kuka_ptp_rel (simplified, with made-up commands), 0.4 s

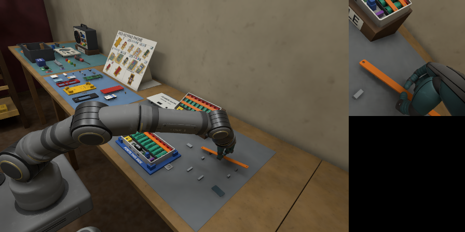R joints 55 50 30 54 1 50 -41, 564 -329 24, 0 0 -100, 100 0 0, 3, tips 15 27 90, 16 47 92, 5 38 54. Torso joints 417. Base. Camera 51 -585 508, 60 61 -52, 73 -68 6

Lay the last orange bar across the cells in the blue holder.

PTP_REL {A1 7.76, A2 -17.99, A3 4.40, A4 26.29, A5 6.08, A6 -8.36, A7 0.60}
GRIP(0.0)
